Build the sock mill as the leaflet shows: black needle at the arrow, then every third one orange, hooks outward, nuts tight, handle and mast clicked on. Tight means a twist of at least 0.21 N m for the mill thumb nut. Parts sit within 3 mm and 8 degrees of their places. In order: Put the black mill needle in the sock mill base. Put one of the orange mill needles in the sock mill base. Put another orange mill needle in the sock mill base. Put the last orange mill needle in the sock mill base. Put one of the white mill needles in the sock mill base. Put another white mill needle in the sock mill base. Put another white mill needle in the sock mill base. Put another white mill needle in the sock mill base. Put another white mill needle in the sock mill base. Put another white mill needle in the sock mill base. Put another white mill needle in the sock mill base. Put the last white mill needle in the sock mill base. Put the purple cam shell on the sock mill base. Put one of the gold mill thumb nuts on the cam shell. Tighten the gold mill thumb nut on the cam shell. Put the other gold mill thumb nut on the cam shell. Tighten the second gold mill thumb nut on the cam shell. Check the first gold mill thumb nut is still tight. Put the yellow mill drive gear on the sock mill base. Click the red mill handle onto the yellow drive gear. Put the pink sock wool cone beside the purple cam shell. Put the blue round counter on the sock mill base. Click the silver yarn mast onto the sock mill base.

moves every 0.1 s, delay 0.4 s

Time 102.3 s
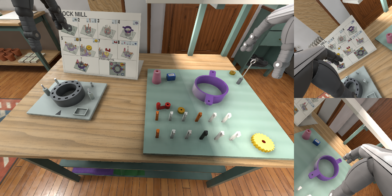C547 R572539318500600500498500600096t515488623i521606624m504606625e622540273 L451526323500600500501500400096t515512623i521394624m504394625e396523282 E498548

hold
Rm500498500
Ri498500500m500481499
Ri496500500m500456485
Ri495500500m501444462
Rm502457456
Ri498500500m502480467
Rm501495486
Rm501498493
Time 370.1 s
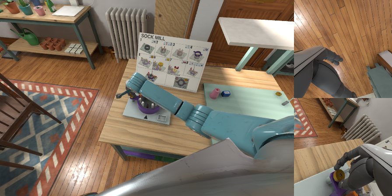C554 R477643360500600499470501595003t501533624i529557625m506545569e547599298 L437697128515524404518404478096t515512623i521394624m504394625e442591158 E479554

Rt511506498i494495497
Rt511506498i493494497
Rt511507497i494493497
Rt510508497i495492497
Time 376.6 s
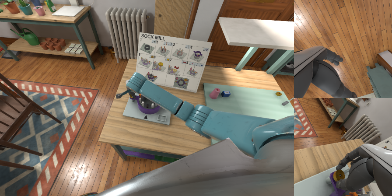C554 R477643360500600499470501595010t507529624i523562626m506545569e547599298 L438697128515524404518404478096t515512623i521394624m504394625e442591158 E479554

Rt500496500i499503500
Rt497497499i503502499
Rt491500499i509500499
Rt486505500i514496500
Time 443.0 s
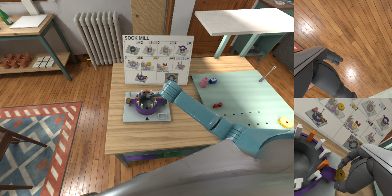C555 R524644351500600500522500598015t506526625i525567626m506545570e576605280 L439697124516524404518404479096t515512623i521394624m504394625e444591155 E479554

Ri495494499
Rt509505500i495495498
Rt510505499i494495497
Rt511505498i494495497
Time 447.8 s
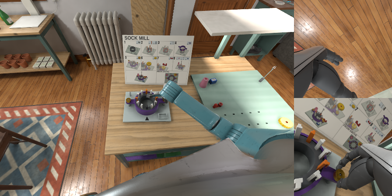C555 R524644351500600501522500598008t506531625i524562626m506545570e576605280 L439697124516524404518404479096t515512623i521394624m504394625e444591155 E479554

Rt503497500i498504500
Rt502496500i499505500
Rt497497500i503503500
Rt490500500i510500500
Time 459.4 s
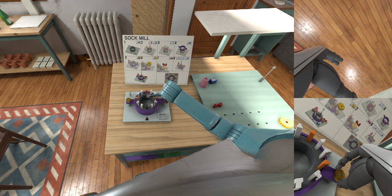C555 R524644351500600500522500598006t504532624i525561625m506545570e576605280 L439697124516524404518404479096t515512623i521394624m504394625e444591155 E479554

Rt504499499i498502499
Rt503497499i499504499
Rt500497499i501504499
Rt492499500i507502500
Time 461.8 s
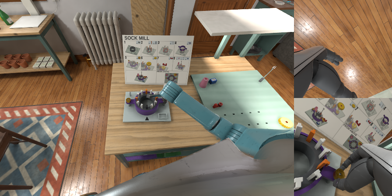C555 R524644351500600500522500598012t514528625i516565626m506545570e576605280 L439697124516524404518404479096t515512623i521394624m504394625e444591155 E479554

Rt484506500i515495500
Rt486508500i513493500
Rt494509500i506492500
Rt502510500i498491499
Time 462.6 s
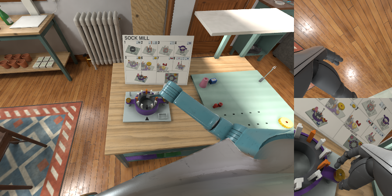C555 R524644351500600500522500598006t499532624i531561625m506545570e576605280 L440697124516524404518404479096t515512623i521394624m504394625e444591155 E479554

Rt510506499i494494497
Rt511506498i493494497
Rt512507498i493494497
Rt512508497i493493497
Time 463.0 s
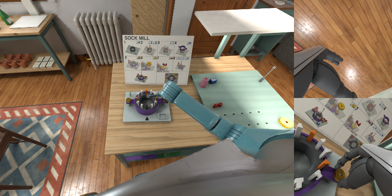C555 R524644351500600500522500598004t502533624i528560625m506545570e576605280 L440697124516524404518404479096t515512623i521394624m504394625e444591155 E479554

Rt511509497i494492497
Ri496491498
Rt504500500i497500500
Rt503498500i499503500
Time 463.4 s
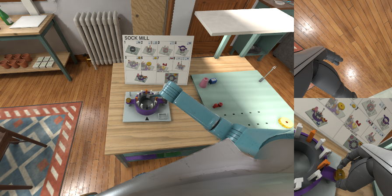C555 R524644351500600500522500598010t509529625i522564625m506545570e576605280 L439697124516524404518404479096t515512623i521394624m504394625e444591155 E479554

Rt502496500i499504500
Rt498497500i502503500
Rt491500500i508501500
Rt485504500i514496500
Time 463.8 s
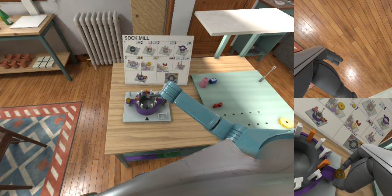C555 R524644351500600500522500598013t515527624i515566625m506545570e576605280 L439697124516524404518404479096t515512623i521394624m504394625e444591155 E479554

Rt484508500i515493500
Rt491508499i509492499
Rt499509500i501492499
Rt506510499i495490498
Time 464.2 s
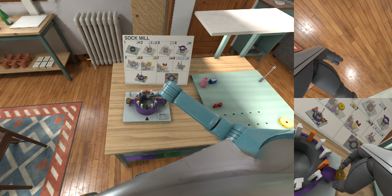C555 R524644351500600500522500598017t511525625i520568625m506545570e576605280 L440697124516524404518404479096t515512623i521394624m504394625e444591155 E479554

Rt508510499i494490498
Rt508506499i495494498
Rt508505499
Rt510505499i495495497
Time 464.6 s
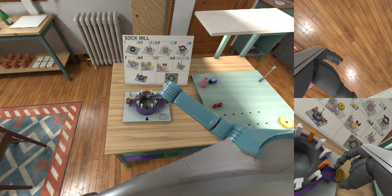C555 R524644351500600500522500598003t500534624i530559625m506545570e576605280 L440697124516524404518404479096t515512623i521394624m504394625e444591155 E479554

Rt511505499i494495498
Rt511506498i493495497
Rt512507498i493494498
Rt511508497i493493497
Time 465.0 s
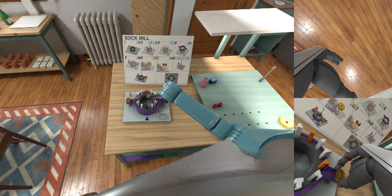C555 R524644351500600501522500598004t502533624i528559625m506545570e576605280 L440697124516524404518404479096t515512623i521394624m504394625e444591155 E479554

Rt510509498i495492498
Rt508510497
Rt504507498i500494498
Rt502501499i499501499
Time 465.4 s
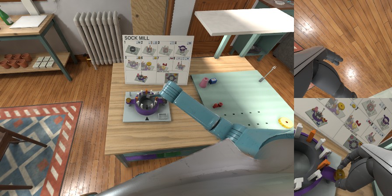C555 R524644351500600500522500598010t510529625i520563625m506545570e576605280 L439697124516524404518404479096t515512623i521394624m504394625e444591155 E479554

Rt502496500i499505500
hold
Rt501497500
Rt499499500i500501500
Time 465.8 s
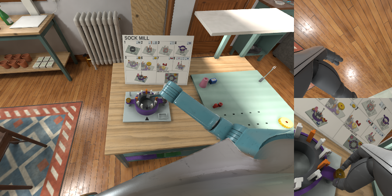C555 R524644351500600500522500598012t515528624i515565625m506545570e576605280 L439697124516524404518404479096t515512623i521394624m504394625e444591155 E479554

Ri501501500
Rt501500500i500499500
Rt499500500i500501500m500500502
Rm500499504
hold
Rt499505500i500495500
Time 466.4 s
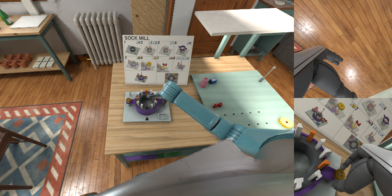C555 R524644351500600500522500598018t517524624i515569625m506545570e576605280 L439697124516524404518404479096t515512623i521394624m504394625e444591155 E479554

Ri500495500
Rt500505500i500495500
Rt500499500i500495500
Rt500502499i500498499
Rt501506498i501494498m500500499
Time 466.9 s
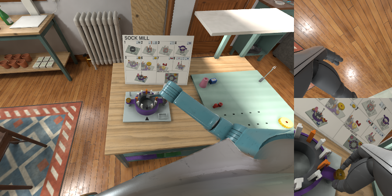C555 R524644351500600500522500598015t515526624i515568625m506544574e576605280 L439697124516524404518404479096t515512623i521394624m504394625e444591155 E479554

Rt501510498i501493498m500500497
hold
Rt500508498m500500497
Ri501493498m500500497
Rm500500497
Rm500500497
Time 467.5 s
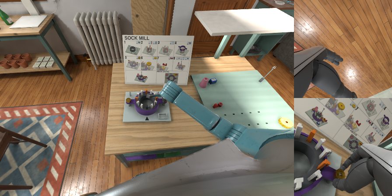C555 R524644351500600500522500598011t515528624i515565625m507544573e576605280 L439697124516524404518404479096t515512623i521394624m504394625e444591155 E479554

hold
Rm500500497
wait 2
Rm500500497
hold
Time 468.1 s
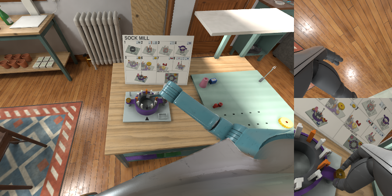C555 R524644351500600500522500598011t515528624i515565625m507544567e576605280 L439697124516524404518404479096t515512623i521394624m504394625e444591155 E479554

hold
hold
hold
hold
hold
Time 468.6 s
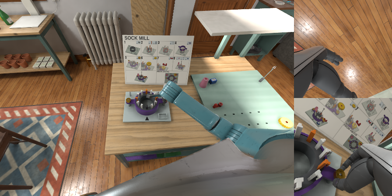C555 R524644351500600500522500598011t515528624i515565625m507544563e576605280 L439697124516524404518404479096t515512623i521394624m504394625e444591155 E479554

Rt501504499i501496499m500500501
Rt500496500i500504500m500500502
Rt498495500i501505500m500500503
Rt493497500i506503500m500500503
Rt488502500i512498500m500500503
Rt485506500i514494500
Rt489508500i511492500
Rt496509500i504492500m500500501
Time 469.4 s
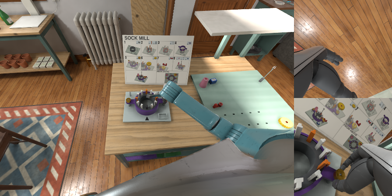C555 R524644351500600500522500598016t514525624i516568625m507544565e576605280 L439697124516524404518404479096t515512623i521394624m504394625e444591155 E479554

Rt504510499i497491498
Rt508510499i494490497m500500501
Rt508506500i495493498m500500501
Rt508505500i496494499
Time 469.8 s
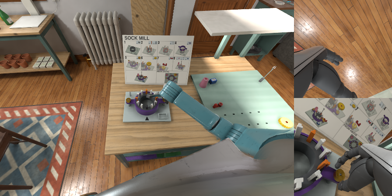C555 R524644351500600500522500598008t499530624i531563625m507544567e576605280 L439697124516524404518404479096t515512623i521394624m504394625e444591155 E479554

Rt508504499i495495498m500500501
Rt509504499i494495498
Rt510504498i493495497
Rt511505498i493495497
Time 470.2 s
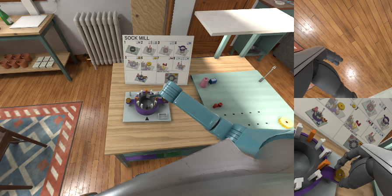C555 R524644351500600500522500598002t501534624i529559625m507544569e576605280 L439697124516524404518404479096t515512623i521394624m504394625e444591155 E479554

Rt512507498i494494497
Rt511508498i495493498
Rt509509498i496492498
Rt505509498i498492498
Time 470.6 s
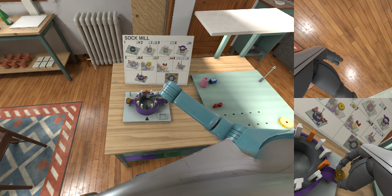C555 R524644351500600501522500598007t505530624i523562625m507544569e576605280 L440697124516524404518404479096t515512623i521394624m504394625e444591155 E479554

Rt503503499i499498499
Rt502497500i500503500
Rt502496500i500505500
hold
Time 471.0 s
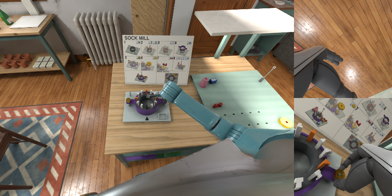C555 R524644351500600500522500598011t513528624i516565625m507544569e576605280 L439697124516524404518404479096t515512623i521394624m504394625e444591155 E479554

Rm500500501
hold
hold
hold
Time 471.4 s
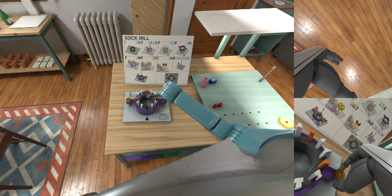C555 R524644351500600500522500598016t515525624i516568625m507544569e576605280 L439697124516524404518404479096t515512623i521394624m504394625e444591155 E479554

Rm499500504
hold
Rt500503500i499497500
Rt500505500i499495500
Rt500505500i500495500
Rt500505500i500494500
Rt500499500i500494500
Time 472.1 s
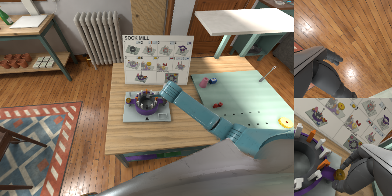C555 R524644351500600500522500598018t515524624i516570625m506544573e576605280 L440697124516524404518404479096t515512623i521394624m504394625e444591155 E479554

Rt500503499i500496499
Rt500507498i501493498m500500498
Rt501510498m500500497
Rt501510498i502492498
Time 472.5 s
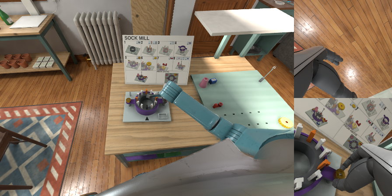C555 R524644351500600500522500598013t515527625i515566626m506544574e576605280 L440697124516524404518404479096t515512623i521394624m504394625e444591155 E479554

Ri501492498m500500497
Rm500500497
Rm500500497
hold
Rm500500497
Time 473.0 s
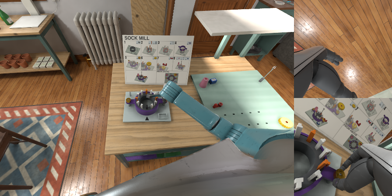C555 R524644351500600500522500598011t515528624i516565626m506544571e576605280 L439697124516524404518404479096t515512623i521394624m504394625e444591155 E479554

hold
hold
Rm500500497
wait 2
Rt500509498m500501498
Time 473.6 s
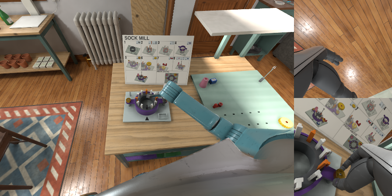C555 R524644351500600500522500598011t515528624i515565626m506544566e576605280 L439697124516524404518404479096t515512623i521394624m504394625e444591155 E479554

hold
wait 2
Rt500504499i500497499m500500501
Rt500496500i500504500m500500502
Rt498495500i501505500m500499503
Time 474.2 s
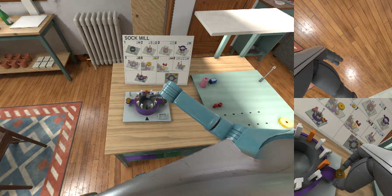C555 R524644351500600500522500598012t515528624i515565626m506545562e576605280 L439697124516524404518404479096t515512623i521394624m504394625e444591155 E479554

Rt493497500i507503500m500499503
Rt487502500i512498500m500500503
Rt485506500i515493500
Rt489508500i510492500m500500502
Rt497509500i503492499
Rt505510499i497491498
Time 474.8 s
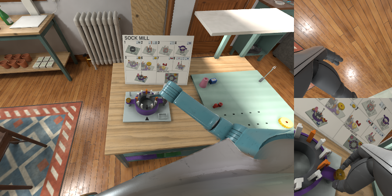C555 R524644351500600500522500598017t513524624i517569626m506544565e576605280 L440697124516524404518404479096t515512623i521394624m504394625e444591155 E479554

Rt508511499i494490498m500500501
Rt508506500i495493499
Rt508505500
Rt509505499i495494497
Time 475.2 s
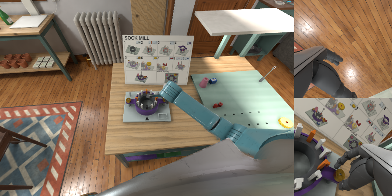C555 R524644351500600500522500598006t498531625i531561626m506544568e576605280 L439697124516524404518404479096t515512623i521394624m504394625e444591155 E479554

Rt510505499i494495497
Rt511505498i493495497m500500501
Rt512505498i493495497
Rt512506498i494494498
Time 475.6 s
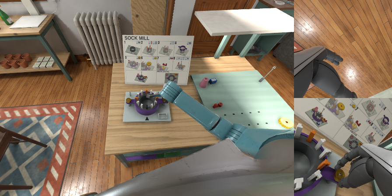C555 R524644351500600501522500598003t502534625i528559626m506544569e576605280 L440697124516524404518404479096t515512623i521394624m504394625e444591155 E479554

Rt512508498i495493498
hold
Rt506508498i498493498
Rt504502499i499498499
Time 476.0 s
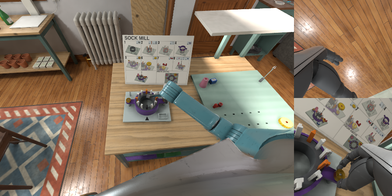C555 R524644351500600500522500598008t506530624i522563626m506544569e576605280 L440697124516524404518404479096t515512623i521394624m504394625e444591155 E479554

Rt503496500i499504500
Rt503495500i499505500
hold
hold
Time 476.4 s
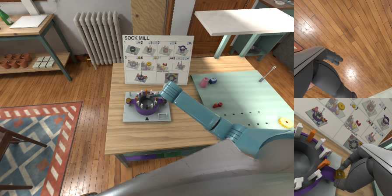C555 R524644351500600500522500598011t512528625i516564626m506544569e576605280 L439697124516524404518404479096t515512623i521394624m504394625e444591155 E479554

hold
hold
Rm500500501
Rm500500502
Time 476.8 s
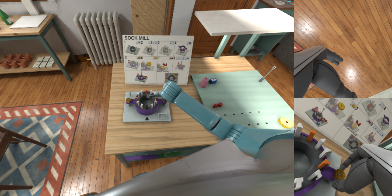C555 R524644351500600500522500598018t515524624i515569626m506544570e576605280 L439697124516524404518404479096t515512623i521394624m504394625e444591155 E479554

Rm500500502
Rt500498500i500503500m500500502
Rt500496500i500504500m500500502
Rm500500502
hold
Rm500500501
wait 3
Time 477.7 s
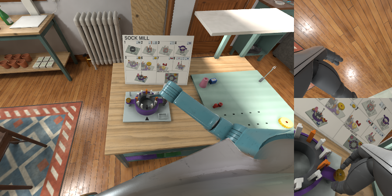C555 R524644351500600500522500598023t515520624i515573626m506544573e576605280 L439697124516524404518404479096t515512623i521394624m504394625e444591155 E479554

R500498500
R500496500
R500496500
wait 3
Rt500499500i500502500m500499501
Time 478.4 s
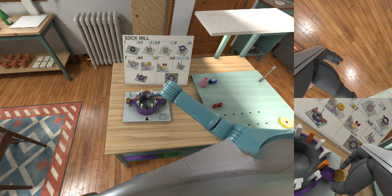C555 R524643351500600500522500598024t515519624i515574626m506544574e576605280 L439697124516524404518404479096t515512623i521394624m504394625e444591155 E479554

Rt500492501i501510501m499500512
Rt500481501i502519501m498509532
Rt500475500i503523500m498538548
Rt500476498i503519498m498560539
Ri504514497m500554519
Rt500493498m501528503
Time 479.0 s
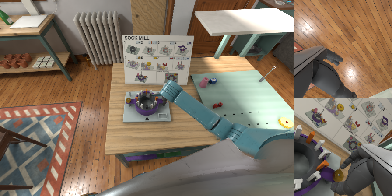C555 R524643351500600500522500598027t515518625i515577626m506543576e576605280 L439697124516524404518404479096t515512623i521394624m504394625e444591155 E479554

Rm500511499
Ri501503499
hold
Rm500501500
